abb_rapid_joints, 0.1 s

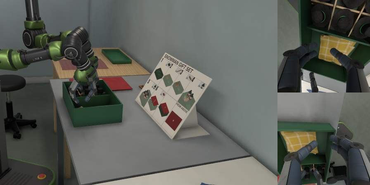R joints -15 5 102 20 -79 153, 496 -68 122, -13 -1 -99, -70 -70 10, 30, tips 0 -24 146, 12 23 146, -12 23 147. L joints -25 -2 110 -25 -91 -113, 450 70 121, -5 -21 -98, 71 68 -18, 31, tips 0 25 145, 12 -23 146, -12 -24 146. Torso joints 697. Base. Camera 996 -1148 636, -21 91 -37, 96 26 8
T_ROB_R: MoveAbsJ [-15.0,4.7,102.1,20.2,-78.6,153.0], vmax, fine, tool0;
T_ROB_R: g_MoveTo 29.6;
T_ROB_R: Set_thumb [0.0,-23.9,145.7];
T_ROB_R: Set_index [11.5,22.5,146.3];
T_ROB_R: Set_middle [-11.5,23.0,146.6];
T_ROB_L: MoveAbsJ [-25.0,-1.8,109.8,-25.5,-91.1,-112.7], vmax, fine, tool0;
T_ROB_L: g_MoveTo 31.1;
T_ROB_L: Set_thumb [0.0,24.7,145.5];
T_ROB_L: Set_index [11.5,-23.4,146.3];
T_ROB_L: Set_middle [-11.5,-23.5,146.3];
Set_torso [697.4];
Set_base [0.0,0.0,0.0];

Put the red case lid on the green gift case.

T_ROB_R: MoveAbsJ [-9.7,-1.3,113.1,22.1,-78.6,147.1], vmax, fine, tool0;
T_ROB_R: g_MoveTo 29.9;
T_ROB_R: Set_thumb [0.0,-24.5,145.1];
T_ROB_R: Set_index [11.5,22.6,146.2];
T_ROB_R: Set_middle [-11.5,23.1,146.2];
T_ROB_L: MoveAbsJ [-16.6,-5.7,117.4,-29.6,-97.6,-110.4], vmax, fine, tool0;
T_ROB_L: g_MoveTo 46.1;
T_ROB_L: Set_thumb [0.0,32.1,145.4];
T_ROB_L: Set_index [11.5,-31.8,146.3];
T_ROB_L: Set_middle [-11.5,-31.0,146.2];
Set_base [-0.1,0.1,0.0];
